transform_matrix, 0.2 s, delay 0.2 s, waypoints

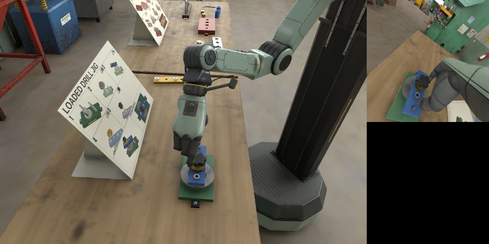R 737 181 108, 0 0 -100, 68 73 0, 37, tips 20 19 149, 19 98 150, 8 52 89, -14 48 80. Base. Camera 1002 608 649, -36 -67 -65, -88 47 0
matrix: -0.734 0.679 0.002 0.737 0.679 0.734 0.002 0.181 0.000 0.002 -1.000 0.108; gripper: 0.037; thumb: 0.020 0.019 0.149; index: 0.019 0.098 0.150; middle: 0.008 0.052 0.089; ring: -0.014 0.048 0.080
base: 0.000 0.000 0.000

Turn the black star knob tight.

matrix: -0.642 0.767 -0.003 0.710 0.767 0.642 0.004 0.162 0.004 0.000 -1.000 0.107; gripper: 0.033; index: 0.021 0.090 0.150; middle: 0.008 0.052 0.088; ring: -0.014 0.049 0.080
base: 0.000 0.000 -0.001
